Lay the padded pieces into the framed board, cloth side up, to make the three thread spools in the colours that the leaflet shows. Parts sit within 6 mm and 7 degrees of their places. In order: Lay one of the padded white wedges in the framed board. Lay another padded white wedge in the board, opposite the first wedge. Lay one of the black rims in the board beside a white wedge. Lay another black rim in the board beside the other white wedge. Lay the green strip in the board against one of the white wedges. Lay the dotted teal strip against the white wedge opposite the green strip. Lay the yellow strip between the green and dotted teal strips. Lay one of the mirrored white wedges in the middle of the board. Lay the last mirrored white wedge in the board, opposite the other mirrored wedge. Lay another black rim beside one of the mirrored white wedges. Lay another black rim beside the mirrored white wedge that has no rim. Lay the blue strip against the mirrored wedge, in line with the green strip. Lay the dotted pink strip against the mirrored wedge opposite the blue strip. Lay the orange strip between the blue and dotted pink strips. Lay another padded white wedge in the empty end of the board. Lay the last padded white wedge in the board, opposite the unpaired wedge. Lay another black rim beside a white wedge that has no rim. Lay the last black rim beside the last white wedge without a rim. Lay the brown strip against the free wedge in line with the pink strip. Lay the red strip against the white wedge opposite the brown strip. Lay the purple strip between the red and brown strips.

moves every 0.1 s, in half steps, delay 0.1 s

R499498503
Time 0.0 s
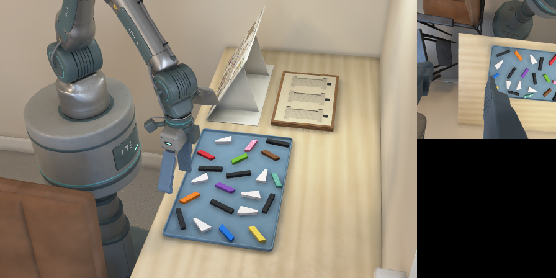C539 R474734504500600500539500592090e423613563

E501510
E505534
E510568
E514599
E516617
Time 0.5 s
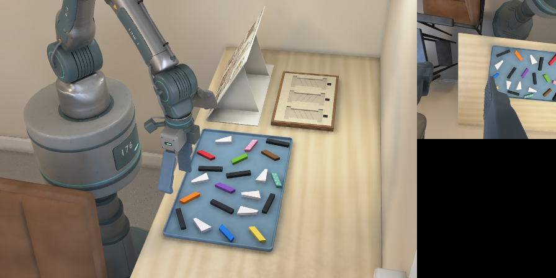C539 R474734504500600500539500592090e423614563

E516618
E514601
E510568
hold
hold
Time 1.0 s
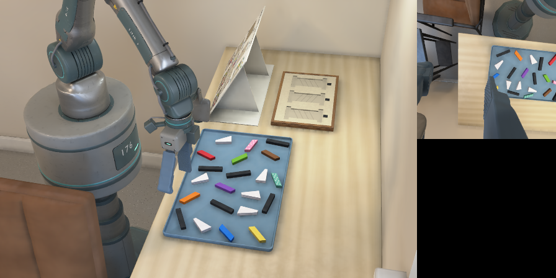C539 R474734504500600500539500592090e423614563

hold
hold
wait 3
B501504500
B502514500
B504526500
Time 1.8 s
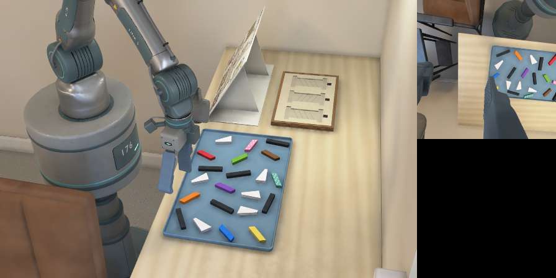C539 R474734504500600500539500592090e424614565

B506538500
R501496506 B507548500
B508556500
B510561500
B510563500
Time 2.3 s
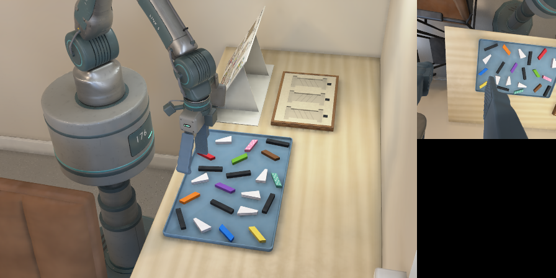C539 R487734526500600500539500592090e438613588

B510563500
B509560500
B508554500
B507545500
B505535500
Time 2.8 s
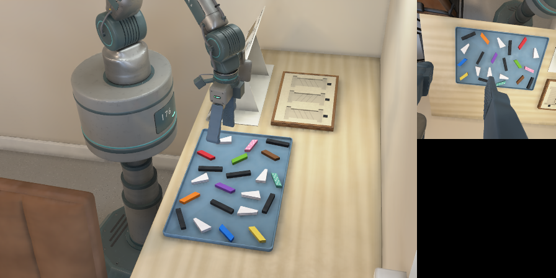C539 R504734553500600500539500592090e454613614

B503523500
hold
hold
hold
hold
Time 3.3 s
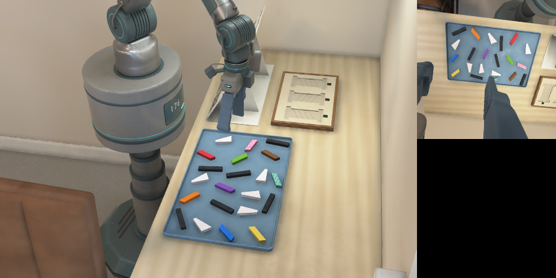C539 R508734559500600500539500592090e457613619

hold
hold
hold
R490510513500508500471
R482524525500518500500
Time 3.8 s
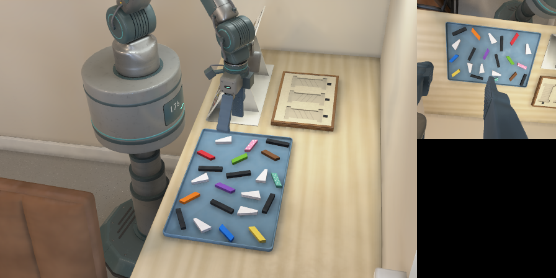C539 R508734559500600500540500592090e457613619

R471546546500530500500
R461564565500540500500
R459576576500546500500
R465580581500548500500
R472582584499546498500
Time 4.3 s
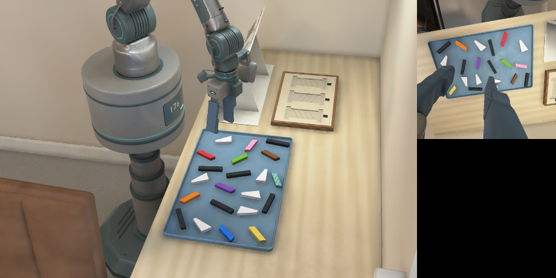C539 R500751574500600500568500573061e458613620

R480580587497546497500
R489580589497546497500
R500580589495546497500
R510580588496546495500
R518578585500546491500
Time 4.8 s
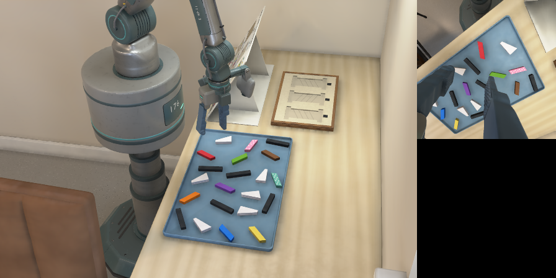C539 R497773597502600497593500537061e473620620

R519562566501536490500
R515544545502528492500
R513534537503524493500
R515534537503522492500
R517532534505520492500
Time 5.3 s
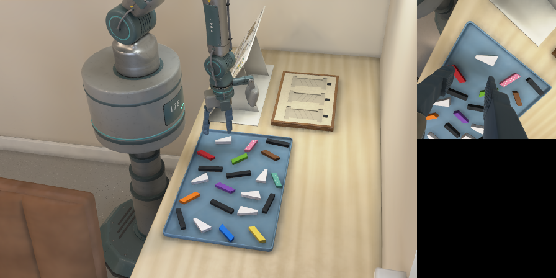C539 R502788612507600497599493508061e487630621

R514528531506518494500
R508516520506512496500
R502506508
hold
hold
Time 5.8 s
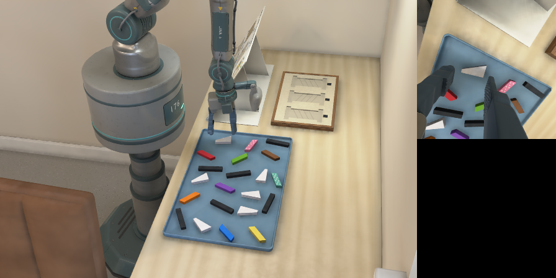C539 R505793617511599500599489496061e492634621

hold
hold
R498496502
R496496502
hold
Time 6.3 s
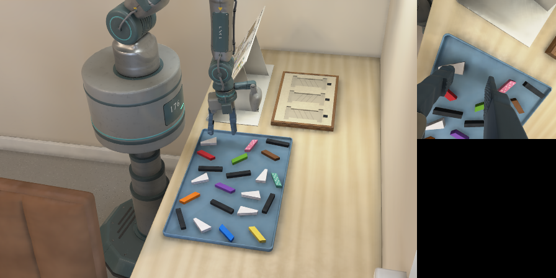C539 R505793617511599500599489497061e491633621

hold
hold
R498472500
R498446498498500500500
R494448486494502502500
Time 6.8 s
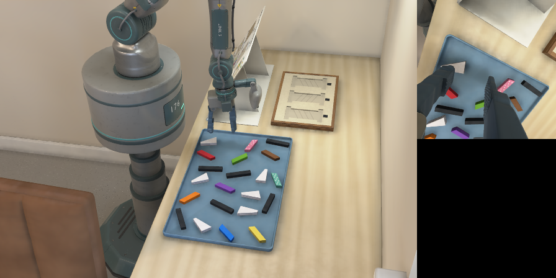C539 R505787617511599499599489497061e487628623

R493464470492504506500
R492458442494508508500
R488440418494510510500
R484428405497510510500
R484422401499510508500
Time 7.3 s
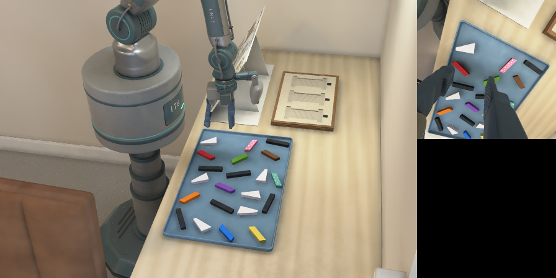C539 R502774600503600494599496490061e473619623

R486422399501510508500
R486424399503510506500
R487428403505510503500
R488432411504510501500
R491448435504508499500
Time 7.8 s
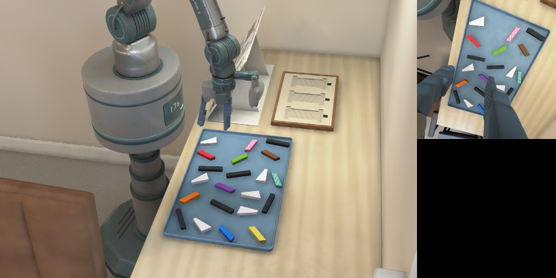C539 R498754574499600498598500481061e459614619

R494464460504506497500
R498482482
hold
R498498502500500500500
R499498504
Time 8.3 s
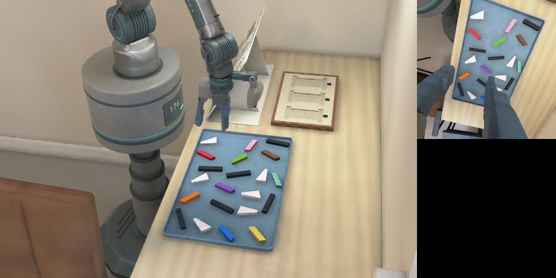C539 R498750568500600500598500478061e457614617

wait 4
R499498504
hold
hold
hold
R497512505505494493500
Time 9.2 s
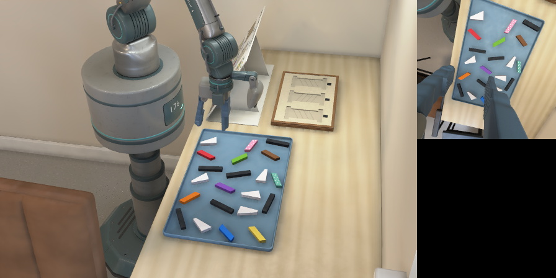C539 R498750568500600500598500478061e457614617

R493532506509488486500
R485564505507480484500
R479590506502472486500
R472606506497468490500
R470608506494468494500
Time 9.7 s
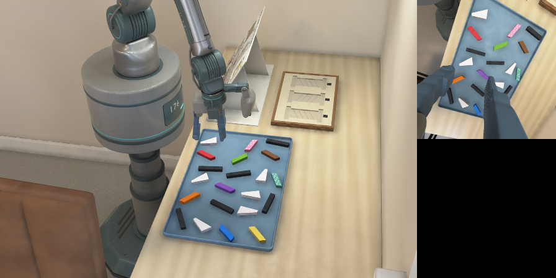C539 R494766569511599505599490496061e460622605

R470606506492468498500
R472598507492470500500
R477572505494476499500
R485544504496484499500
R493518503498492500500
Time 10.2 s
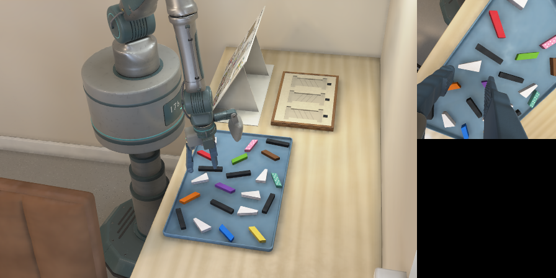C539 R487791569511599503597489522061e466636590

hold
R500498502
hold
R498500501
R491512502
R487526501
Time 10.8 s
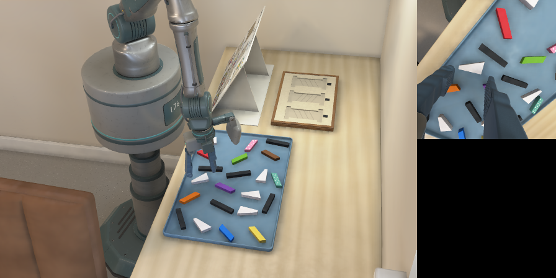C539 R487793569511599503597489524061e467637589

R490534500
R496532501
R499524504
R499516504498498500500
R500512502
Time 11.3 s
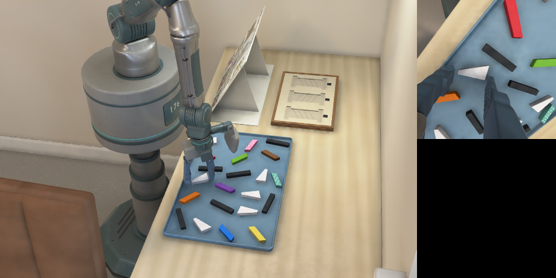C539 R485802569510599503597489524061e469644584

R500510502
R500506502
hold
hold
R499498504500500498489
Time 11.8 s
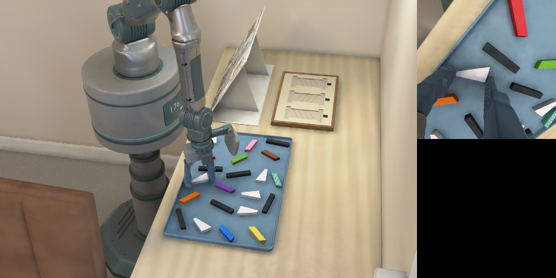C539 R485804569510599503596489524061e469645583

hold
R497498503
hold
hold
hold
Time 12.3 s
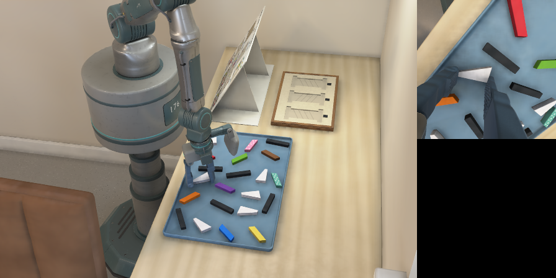C539 R485804569511599503596489524054e469645583

R499494504
R499472504
R499450506
R503448513505498505500
R508458518510496509500
R510466517512496511500
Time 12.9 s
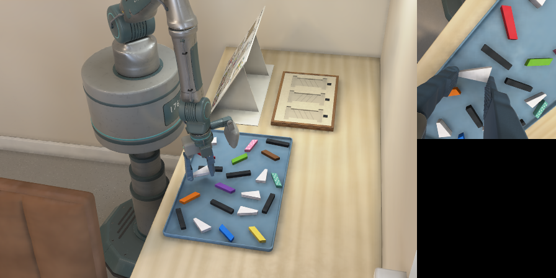C539 R486794570509599505596490525054e467637589

R517464523511494511500
R542460543511488511500
R568462566511482512500
R584474579508480509500
R587486582503478503500
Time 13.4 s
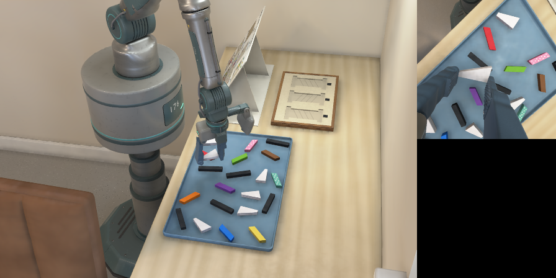C539 R498785581498599515594497535054e477633602

R587494584500478500500
R587498585500480500500
R584498587500480500500
R585498587501478498500
R584498590501478498500
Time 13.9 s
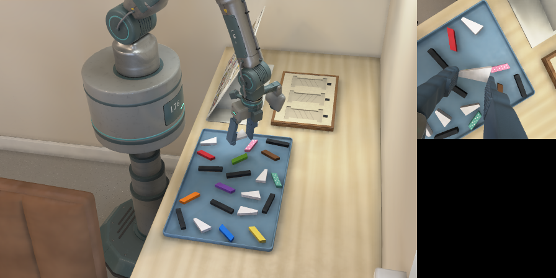C539 R522784604492599513585500553054e492635619

R582498590501480498500
R581498590501480498500
R579498591501478498500
R578500594501478498500
R575500596501478499500
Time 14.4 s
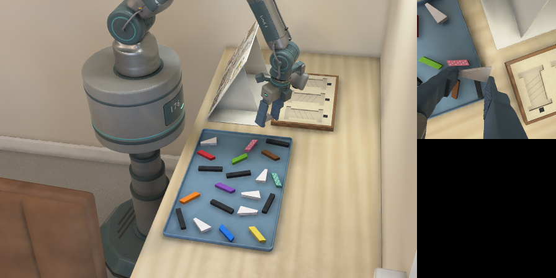C539 R544784628489599511572500569054e503640636

R574498596503480497500
R573498596503480497500
R570498598502480499500
R568498599502478499500
R566498600503478498500
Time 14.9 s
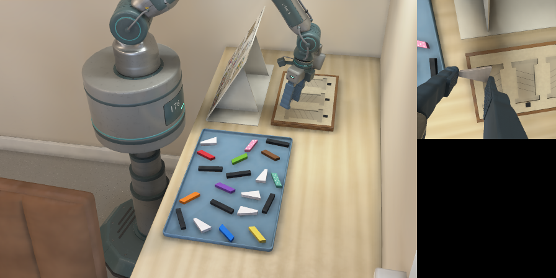C539 R564784654487599508557501582054e511648653

R565498601503478498500
R563498600503480498500
R562498600502480499500
R560500602504478498500
R558506603505478496500
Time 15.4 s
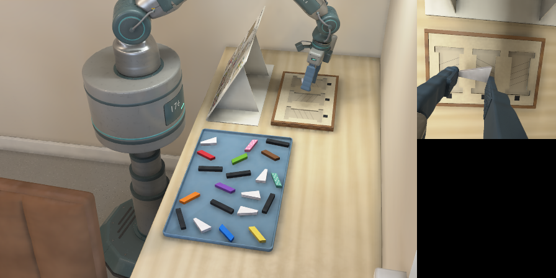C539 R582784681486599506540500592054e517662669

R554518601504480490500
R550528593505482483500
R538538570507484477500
R524538543510490475500
R510522518506496482500
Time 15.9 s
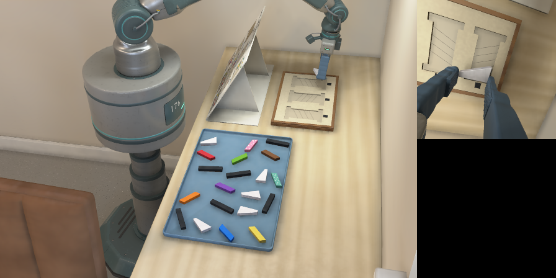C539 R595792705497600508522493597054e520674680

hold
R500498498502500498500
R497498497
hold
R498500498
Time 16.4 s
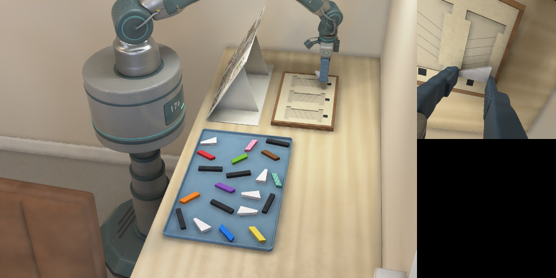C539 R596794706502599510521490597054e519673680

R497512497
R497522495502502500500
R497514495
R497502497
R498496498500500498500
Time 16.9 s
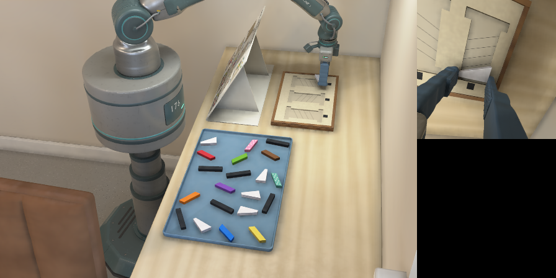C539 R596798706502599511522489597054e520675680

hold
hold
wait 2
R495494497
R495494495
hold
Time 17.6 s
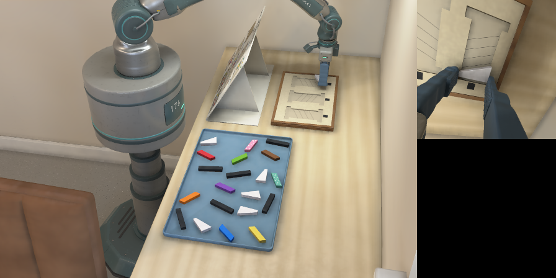C539 R596798705503599511522489597054e520674680

hold
hold
R498500500
R498502502
R498506502
R498508500
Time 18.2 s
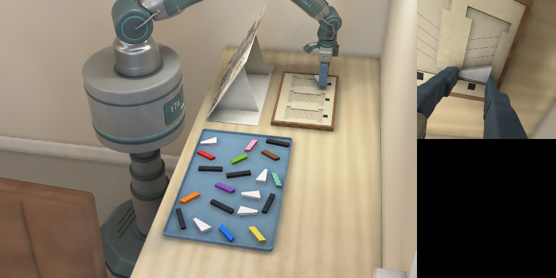C539 R596798706503599511522489597054e520675680

R498508498500500500500
R498508498
R498506498
R498504498
R497500497
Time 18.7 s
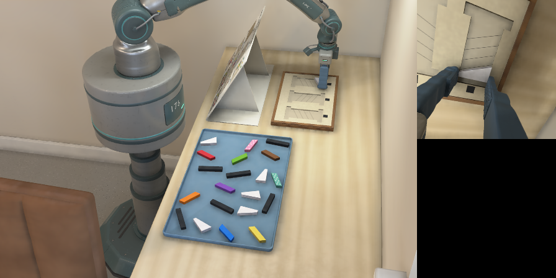C539 R596801706503599511522489597054e521677680

hold
hold
R498496498
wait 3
R498496498500500500510
R498498498500500500508
hold
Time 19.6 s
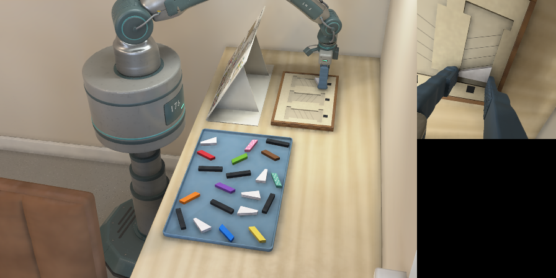C539 R596801706502599511522489597064e521677680

hold
R496494499
R496474501
R497452503
R491452490500498500500
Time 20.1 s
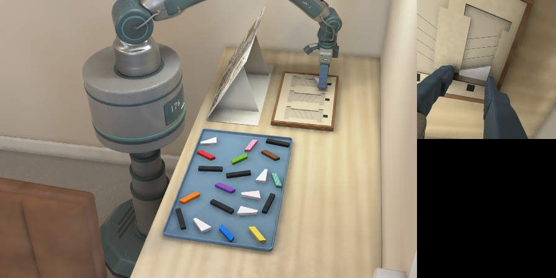C539 R596796706503599511522489597062e520674680

R482468467500496500500
R469482433500492500500
R456486407500490500500
R446488390500488500500
R442492384500488500500
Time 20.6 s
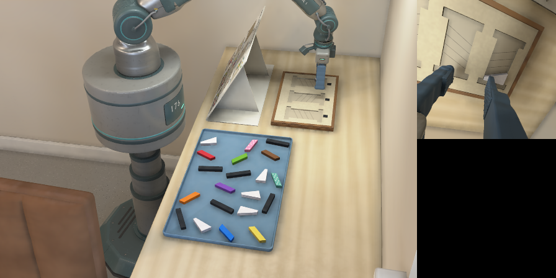C539 R587791687502599511514489598062e517660670

R438496384500488502500
R438498385498488502500
R439498388498488500500
R437498386500488500500
R434498387500490502500
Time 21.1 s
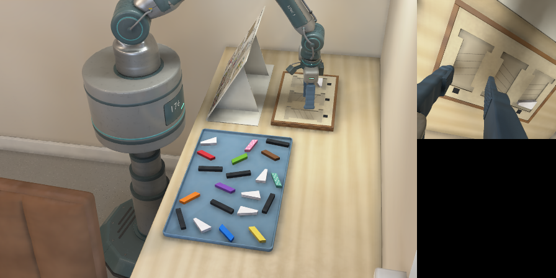C539 R571791656501599512503488599062e512650651

R435496388498490502500
R433496389498488502500
R431498390498488500500
R430498390498488500500
R428498390498488502500
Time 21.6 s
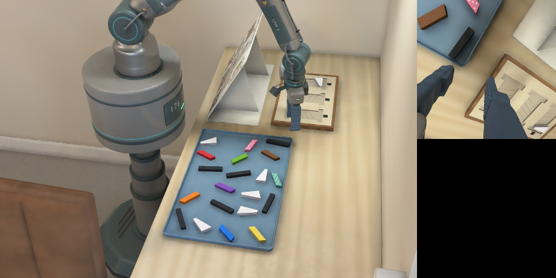C539 R553791626500599511492489599062e506644633

R428498392500488502500
R428498392500488500500
R427498392498488500500
R425498394498488502500
R422498397498488502500
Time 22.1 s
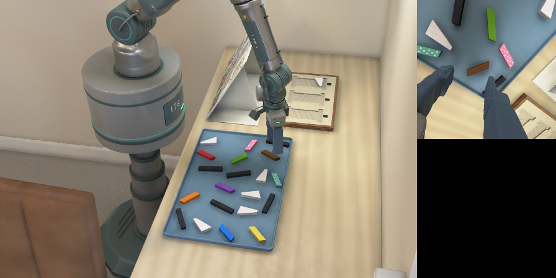C539 R533791597499599512481488597062e495642613

R420498397498490502500
R420498397498490502500
R421498399498488501500
R419498399498488501500
R418498400498488501500
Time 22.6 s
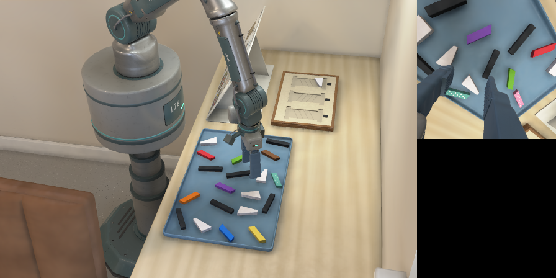C539 R512791570498599511471489595062e482642596

R416498401499488502500
R417498403499488502500
R414500403497488501500
R414502405497488501500
R414508408497488501500
